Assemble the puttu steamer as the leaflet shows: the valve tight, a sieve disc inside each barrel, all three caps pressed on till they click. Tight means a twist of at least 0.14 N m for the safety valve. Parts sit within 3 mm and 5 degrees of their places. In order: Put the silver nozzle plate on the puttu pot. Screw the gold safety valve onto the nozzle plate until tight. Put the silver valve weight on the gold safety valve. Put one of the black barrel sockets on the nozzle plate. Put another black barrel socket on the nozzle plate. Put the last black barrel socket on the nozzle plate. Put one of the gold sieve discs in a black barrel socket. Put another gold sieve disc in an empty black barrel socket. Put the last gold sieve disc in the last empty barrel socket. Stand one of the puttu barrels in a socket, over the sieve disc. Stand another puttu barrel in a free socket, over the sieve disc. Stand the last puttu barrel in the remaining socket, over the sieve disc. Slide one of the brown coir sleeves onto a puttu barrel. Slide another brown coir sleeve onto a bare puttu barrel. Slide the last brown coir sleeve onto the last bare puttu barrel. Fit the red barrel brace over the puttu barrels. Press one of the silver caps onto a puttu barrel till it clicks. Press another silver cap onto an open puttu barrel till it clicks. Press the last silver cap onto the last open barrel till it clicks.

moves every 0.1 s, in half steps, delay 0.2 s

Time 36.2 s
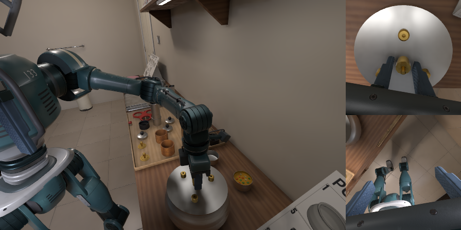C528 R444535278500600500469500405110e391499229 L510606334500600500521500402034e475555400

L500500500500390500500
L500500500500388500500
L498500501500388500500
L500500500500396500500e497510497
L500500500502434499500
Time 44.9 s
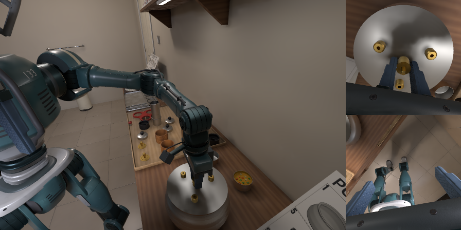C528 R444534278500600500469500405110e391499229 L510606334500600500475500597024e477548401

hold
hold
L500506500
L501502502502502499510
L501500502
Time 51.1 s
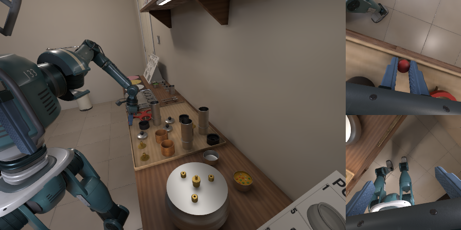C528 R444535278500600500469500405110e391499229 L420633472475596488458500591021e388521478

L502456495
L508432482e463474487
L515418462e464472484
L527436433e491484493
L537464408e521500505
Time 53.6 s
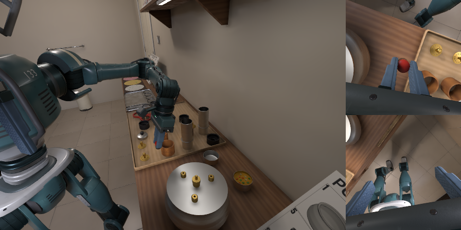C528 R444535278500600500469500405110e391499229 L480598369474596489458500591021e463544446

L571482414
L572482415
L570482416e526484393
L568484421e518480394
L557488438
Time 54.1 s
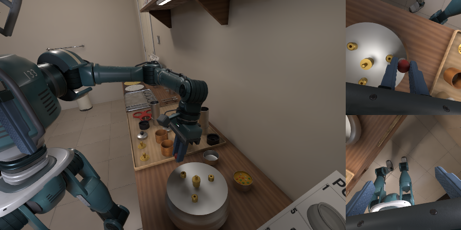C528 R444535278500600500469500405110e391499229 L499593346474596488458500591021e475544420

L541490458
L522494480
hold
hold
hold
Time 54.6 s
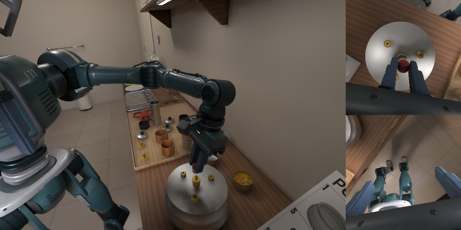C528 R444535278500600500469500405110e391499229 L510590334475596488458500591021e478541399

L502514499501500502500
L501528497
L499532498
L500528500
L500524500
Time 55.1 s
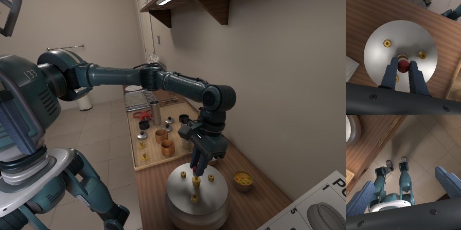C528 R444535278500600500469500405110e391499229 L510594334474596488458500591021e478542399

L500520500
L500512500
hold
hold
L501502502500500500511
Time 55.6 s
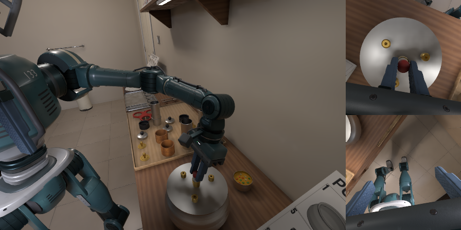C528 R444535278500600500469500405110e391499229 L510599334474596488458500591021e477545398

hold
hold
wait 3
L499500498
hold
hold
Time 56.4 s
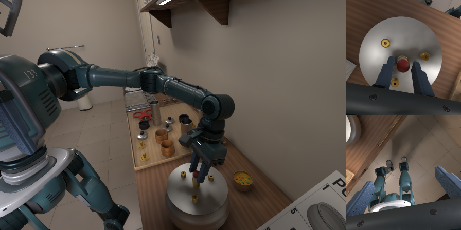C528 R444535278500600500469500405110e391499229 L510599334474596488458500591032e477545399

hold
L500480500
L500460506500500500540
L501452536501500497540
L500458571501500497540e501476573
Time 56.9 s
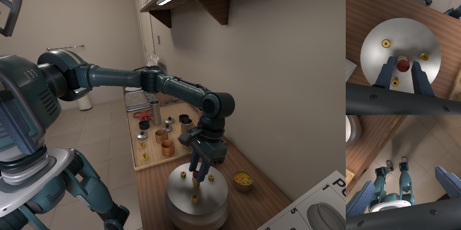C528 R444535278500600500469500405110e391499229 L510597334474596488458500591032e477545399

L500472597501500497539e495480595
L500484608502500495500
L500490610504500494500
L500492610502500495500
L500496610502500495500
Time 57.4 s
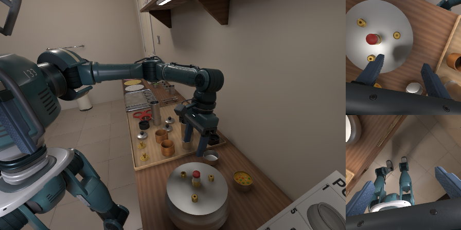C528 R444535278500600500469500405110e391499229 L509588356478597490458500591073e476540418

L499498612504500494500
L499500610e461488580
L500504610503500497500
L500506610504500494500
L499508610504500494500
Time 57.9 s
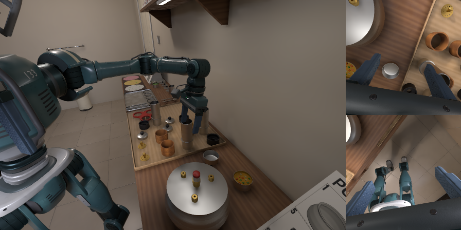C528 R444535278500600500469500405110e391499229 L509588386483598492458500591081e467539441

L499512610502500495500
L500514608502500495500
L502516607504500494500
L500520608504502494500
L500522608502500495500
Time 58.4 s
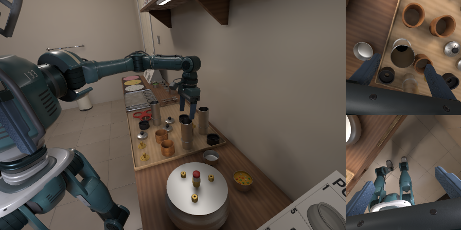C528 R444534278500600500469500405110e391500229 L508591415489599495458500591081e454538458

L500526608502500495500
L500528608502500495500e460490529
L501530605504500494500
L502530603504500494500
L500536603502500495500
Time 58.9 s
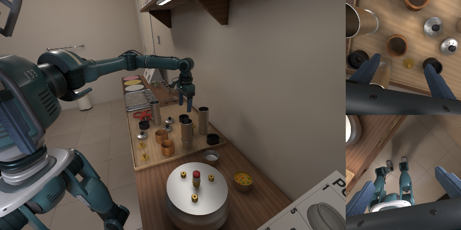C528 R444534278500600500469500405110e391499229 L508597444494600497458500591081e441537468

L499540601502500495500
L500548597502500495500
L498568572502500495500
L499586546
L500578522
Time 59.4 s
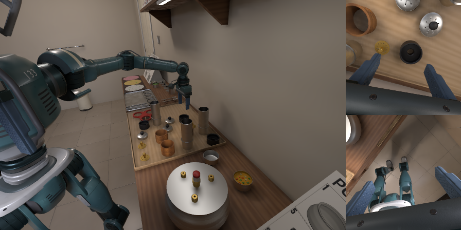C528 R444535278500600500469500405110e391499229 L507608471499600499458500591081e435537471

L500556506
L500528500
L500508500
hold
hold
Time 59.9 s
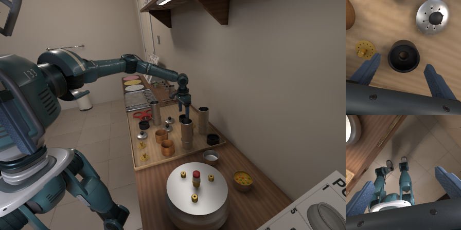C528 R444535278500600500469500405110e391499229 L507623476500600500458500591081e438541469

hold
L500520500
L499538503
L499546503
L498538501
L500522500
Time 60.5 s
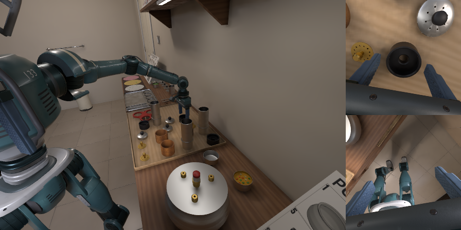C528 R444535278500600500469500405110e391499229 L507627476500600500458500591081e439543469

L500506500
hold
hold
L500500500500500500460
L500500500500500500460
L500500500500500500460
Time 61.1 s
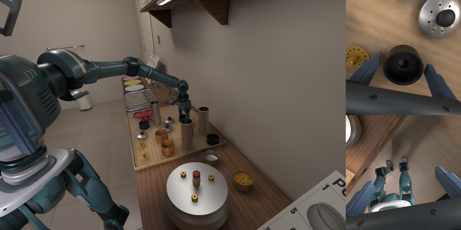C528 R444535278500600500469500405110e391499229 L507632476500600500458500591081e441545467

L500500500500500500460
L500500500500500500460
L500500500500500500490
L500498500500500500490
L499482498500500500490
L496462491
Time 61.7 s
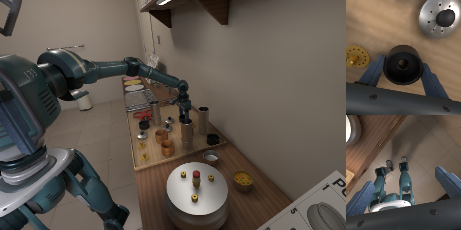C528 R444535278500600500469500405110e391499229 L507632476500600500458500591063e441545467

L482452464
L465452434500502500500
L458452416500504500500
L460454410
L461458408498504501500
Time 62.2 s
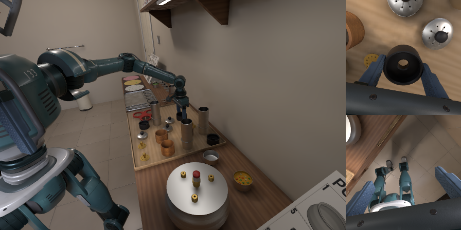C528 R444535278500600500469500405110e391499229 L502622466500600501459499591063e435540471

L465460406498504501500
L469462405500504500500
L473462405500504500500
L474466403
L478468401499504503500
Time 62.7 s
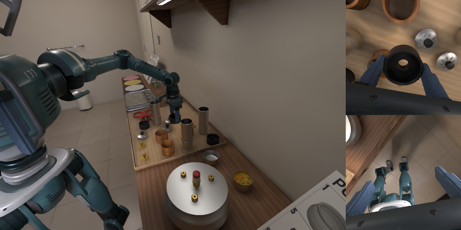C528 R444535278500600500469500405110e391499229 L493611441501600501462500593063e429536474

L483470397e544508480
L487472397500504500500e552508473
L490474399500504500500e556510467
L494478397500504500500e563514458
L499480395500504500500e571510446
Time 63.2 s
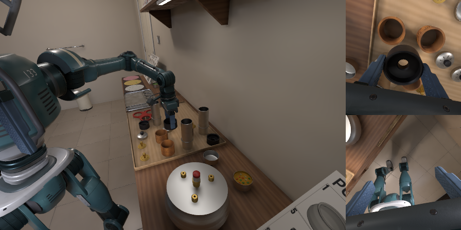C528 R444535278500600500469500405110e391499229 L489603413500600500465500594063e438538469

L503482393500504500500
L506484396498504501500
L511486397497504499500
L514490395499504498500
L518492394500504500500
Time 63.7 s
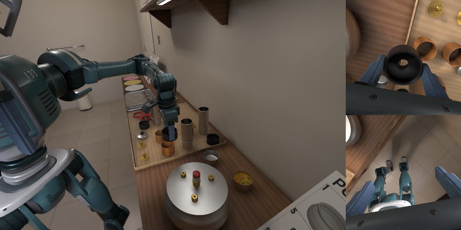C528 R444535278500600500469500405110e391499229 L489598385500600500469500595063e457541455

L523496394500504500500
L526498397500504500500
L528500398499504498500
L531500404497504499500
L526502425497504499500
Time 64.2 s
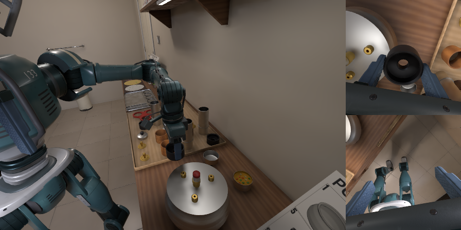C528 R444535278500600500469500405110e391499229 L496597357499600501472499596063e472544430

L519502450e511494446
L510502477
L503500492
L501500502500500500500
L501500502
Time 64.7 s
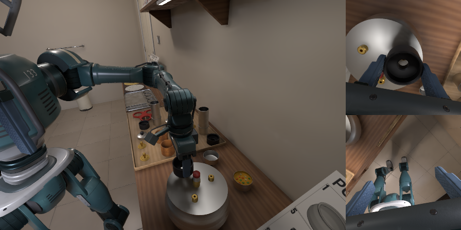C528 R444535278500600500469500405110e391499229 L501598342500600500474500597063e477544413

L500502500
L500512500
L501522502501500502500
L501524502
L500524500
L499522498
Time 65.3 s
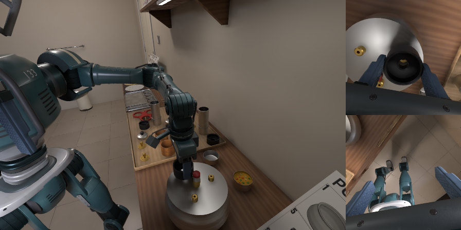C528 R444535278500600500469500405110e391499229 L501600343499600500474500597063e476545413

L500520500
hold
L500502500
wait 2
L500502500500500500510
hold
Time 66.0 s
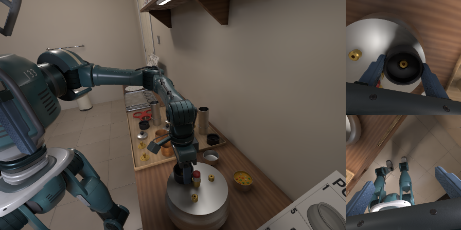C528 R444535278500600500469500405110e391499229 L501605343499600500474500597063e476547413

hold
hold
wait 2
L500480500
L499456503
L494430513500498500500
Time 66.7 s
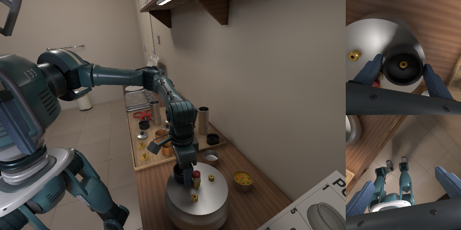C528 R444535278500600500469500405110e391499229 L501605343499600500474500597073e476547413

L487420531500494500507
L474444560500490500500
L463484586500486500500e479486588
L457514599501484502500e468500599
L457526599501484502500e459508598
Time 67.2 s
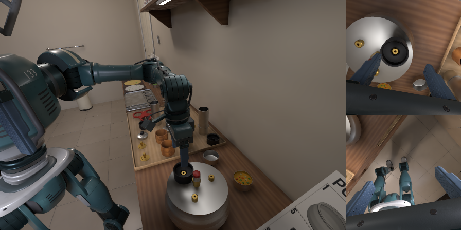C528 R444535278500600500469500405110e391499229 L498590349500600500470500596080e475541420

L457530597501484502500
L456532599501484502500
L457532597500484500500
L457530597500484500500
L457528597501484502500
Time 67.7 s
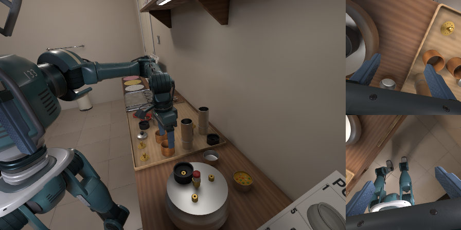C528 R444535278500600500469500405110e391499229 L486595375499600499457500590080e463542446

L457530597501486502500
L457530597503486501500
L457530597502484499500
L456528595500484500500
L457530597500484500500
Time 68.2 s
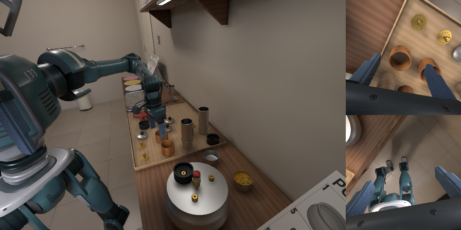C528 R444535278500600500469500405110e391499229 L474604401500600500444500583080e441540468

L457530597500484500500
L459528596501484502500
L457528597501484502500e409466515
L457530597500484500500
L459530596500484500500
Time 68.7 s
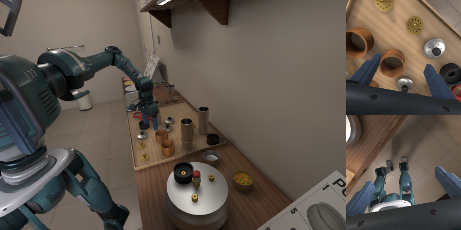C528 R444535278500600500469500405110e391499229 L462611427500600500432500574080e415530478

L457530597500484500500
L459528596500484500500e442472495
L461526591502486499500e450482494
L469522573502488499500e464492495
L477516550501492502500e480494497
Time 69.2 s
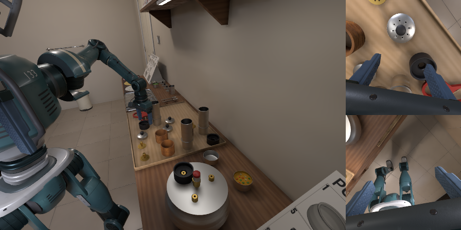C528 R444534278500600500469500405110e391499229 L450619453500600499422500563080e395521478

L489508526
L495502509500498500500
hold
hold
L501510497
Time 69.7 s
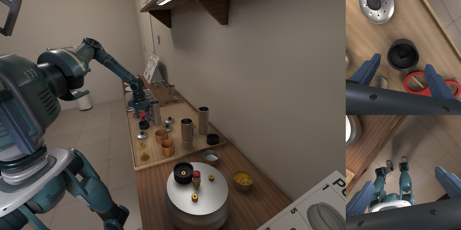C528 R444535278500600500469500405110e391499229 L445623465500600500418500558080e390519477

L501522497
L499534498
L500540500
L500536500
L500526500
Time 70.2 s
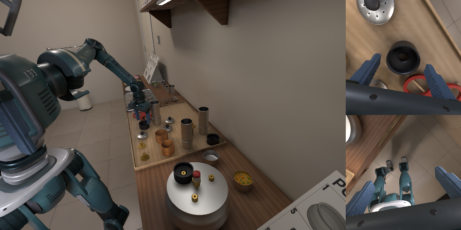C528 R444535278500600500469500405110e391499229 L445627464500600500418500557080e393520478

L500512500
hold
hold
L502502499
L502504499500500500460
L500504500500500500460
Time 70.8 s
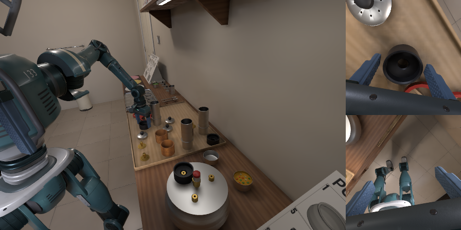C528 R444535278500600500469500405110e391499229 L445633464500600500418500557080e397522479

L500502500500500500460
L500500500500500500460
L500500500500500500490
L500500500500500500490
L500496500500500500490
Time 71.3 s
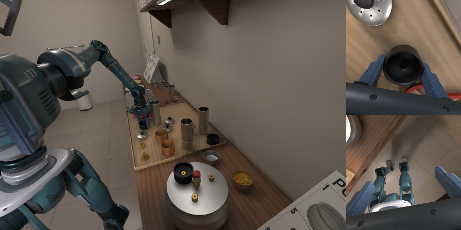C528 R444535278500600500469500405110e391499229 L445633464500600500418500557063e397523479

L502480499
L504462494
L518448469500502500500e478496498
L534442444
L544450427500502500500
L550460415500504500500
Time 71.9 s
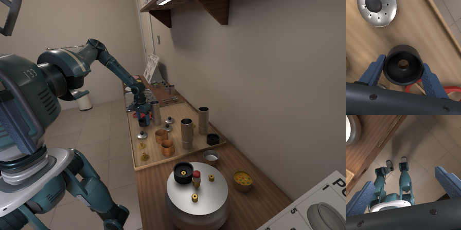C528 R444535278500600500469500405110e391499229 L446626462500600500418500558063e394521478

L553468412
L553470412500504500500
L553468410500504500500
L553468410500504500500
L553468412500504500500
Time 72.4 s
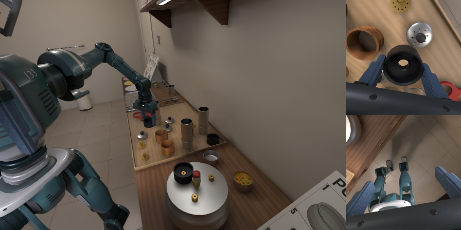C528 R444534278500600500469500405110e391499229 L460615440500600500420500560063e406527479

L551468413
L551468413500502500500
L553470412499504498500
L553470412499504498500e589520454
L551468413500504500500
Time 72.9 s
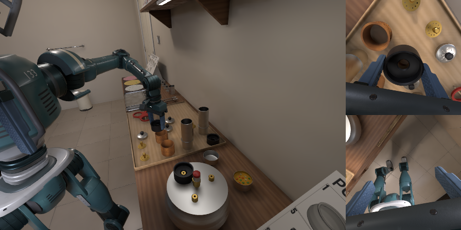C528 R444535278500600500469500405110e391499229 L474607416500600500422499563063e430536474

L551468413500504500500
L553468410500504500500
L553468412499504498500
L553468412
L553468410499504498500
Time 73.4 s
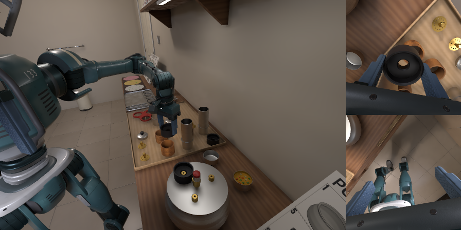C528 R444535278500600500469500405110e391499229 L489598392499600500424499565063e454541458

L553468410
L551468413500504500500
L551468413e543482408
L553468410499504498500
L553470410
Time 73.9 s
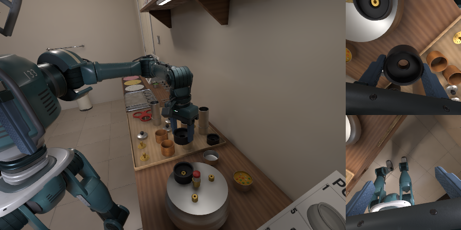C528 R444535278500600500469500405110e391499229 L503590369499600500427499568063e470541435

L554478410499504498500
L551494413499504498500
L542532427
L531564449499502498500
L519570473
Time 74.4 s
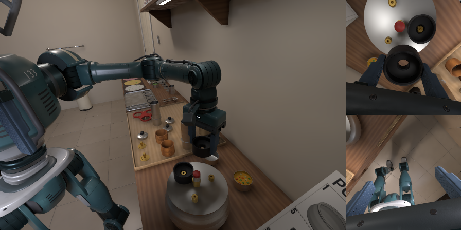C528 R444535278500600500469500405110e391499229 L518584345499600500429499570063e478537407

L507554491
L500530500
L501510502
hold
hold
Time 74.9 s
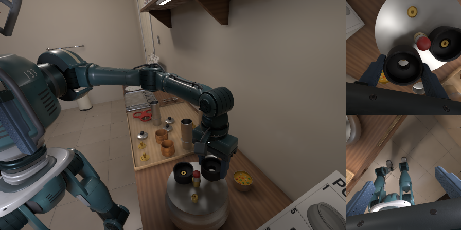C528 R444535278500600500469500405110e391499229 L522597338500600500430500571063e477543398

L499514503
L500526504
L501530502
L500526500e499508498
L500524500e499504498
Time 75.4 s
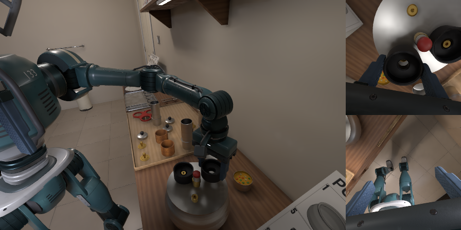C528 R444535278500600500469500405110e391499229 L522600339500600500429500571063e477544398

L500520500498500501500
L500512500
hold
hold
L500504500500500500510
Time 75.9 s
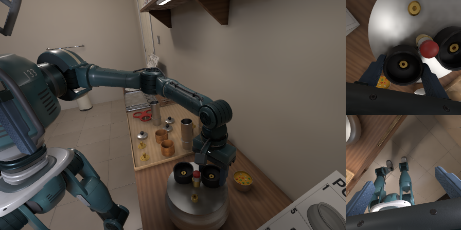C528 R444535278500600500469500405110e391499229 L522605339500600499429500571063e477546398

hold
hold
hold
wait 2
L500478500
L501456504500498500500
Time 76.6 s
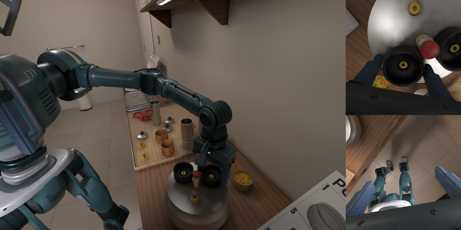C528 R444535278500600500469500405110e391499229 L522606339500600499429500571073e477546398

L508440525501484502500
L513442553499468503507
L519466581496450501500
L523500596497438503500
L527516606497434503500e488506582
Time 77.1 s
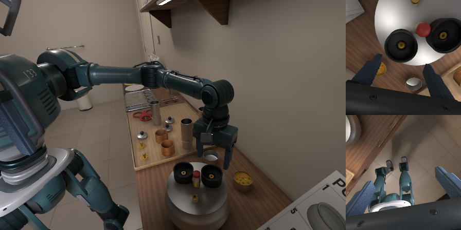C528 R444535278500600500469500405110e391499229 L524594346499600498419500558080e478542403

L527518606494432502500e485506581
L527516606494432500500e483508576
L527516606496432500500e477508572
L525516606496434500500e478504565
L527516606496434500500e476502559
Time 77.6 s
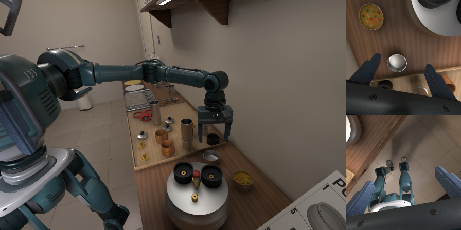C528 R444535278500600500469500405110e391499229 L531597374500600493400500499080e474543424

L527518606496434500500
L528520607497432497500
L527528601497436497500
L525544596497440497500
L521568574497454497500
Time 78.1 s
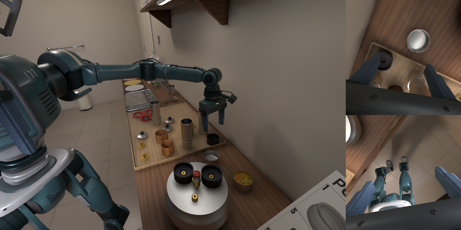C528 R444535278500600500469500405110e391499229 L537602403507599491419500441080e467545440

L514586551499468498500
L507578527499482498500
L502556510
L501530502
hold
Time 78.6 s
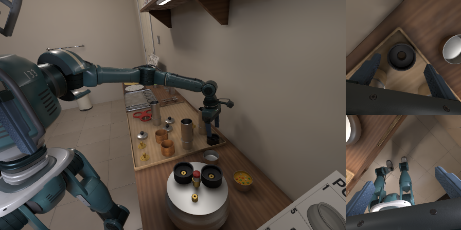C528 R444535278500600500469500405110e391499229 L541620418511599492443500418080e464551443

hold
hold
L501520502e506498493
L503540501e507510484
L503544501
L500540500
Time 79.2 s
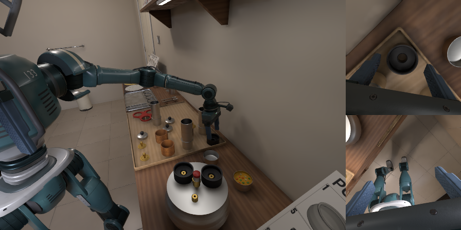C528 R444534278500600500469500405110e391499229 L541624419512599492442500418080e465553441

L500524500
hold
L500500500
hold
hold
